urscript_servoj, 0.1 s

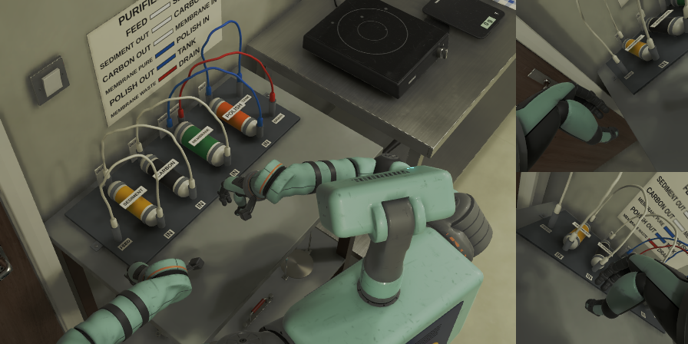R joints 53 29 -50 113 62 -111 103, 467 -19 145, 3 9 -100, 99 12 5, 25, tips 13 20 104, 18 58 105, 3 58 105. L joints 63 80 -74 141 65 -93 132, 396 244 146, 5 -8 -100, -95 -31 -2, 25, tips 12 -21 105, 18 -58 105, 3 -59 105. Torso joints 312. Base. Camera -284 479 1411, 49 -38 -78, -59 -81 2
servoj([0.9331, 0.5016, -0.8731, 1.9737, 1.0878, -1.9453, 1.7911]) # right
rq_move(175) # right
set_thumb([0.013, 0.020, 0.104]) # right
set_index([0.018, 0.058, 0.105]) # right
set_middle([0.003, 0.058, 0.105]) # right
servoj([1.0945, 1.3963, -1.2861, 2.4543, 1.1322, -1.6231, 2.3102]) # left
rq_move(175) # left
set_thumb([0.012, -0.021, 0.105]) # left
set_index([0.018, -0.058, 0.105]) # left
set_middle([0.003, -0.059, 0.105]) # left
set_torso([0.312])
set_base([0.000, 0.000, 0.0000])

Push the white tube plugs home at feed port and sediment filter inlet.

halt
